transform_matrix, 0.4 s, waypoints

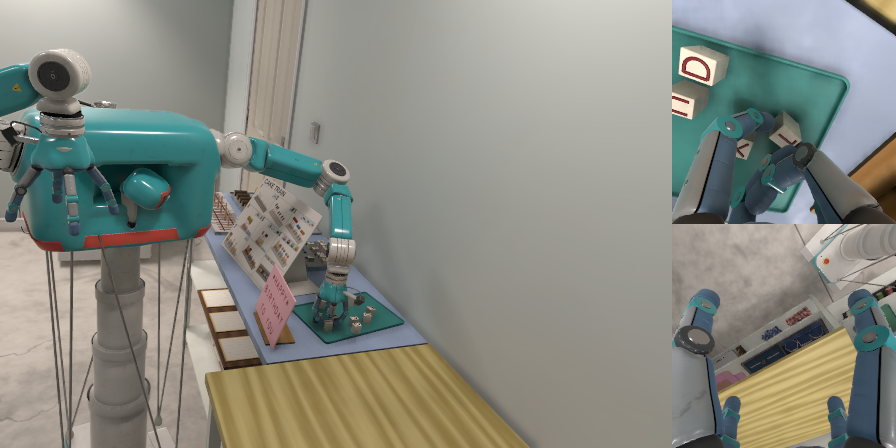R 442 -197 441, 0 0 -100, 0 100 0, 126, tips 0 -73 123, 72 0 123, 0 72 123, -72 0 123. L 342 466 31, 0 -1 -100, 86 -50 0, 0, tips 0 -24 80, 20 0 123, 0 5 96, -20 0 124. Base. Camera 1288 -327 759, -73 59 -34, 58 80 15
right matrix: -1.000 -0.001 -0.001 0.442 -0.001 1.000 0.000 -0.197 0.001 0.000 -1.000 0.441; gripper: 0.126; thumb: 0.000 -0.073 0.123; index: 0.072 0.000 0.123; middle: 0.000 0.072 0.123; ring: -0.072 0.000 0.123
left matrix: 0.504 0.864 0.001 0.342 0.864 -0.504 -0.006 0.466 -0.005 0.003 -1.000 0.031; gripper: 0.000; thumb: 0.000 -0.024 0.080; index: 0.020 0.000 0.123; middle: 0.000 0.005 0.096; ring: -0.020 0.000 0.124
base: 0.000 0.000 0.000

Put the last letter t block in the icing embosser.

right matrix: -1.000 -0.001 -0.002 0.442 -0.001 1.000 0.000 -0.197 0.002 0.000 -1.000 0.442
left matrix: 0.505 0.863 0.002 0.342 0.863 -0.505 -0.005 0.466 -0.003 0.004 -1.000 0.030; thumb: 0.000 -0.024 0.084; index: 0.016 0.000 0.123; middle: 0.000 0.012 0.085; ring: -0.016 0.000 0.124
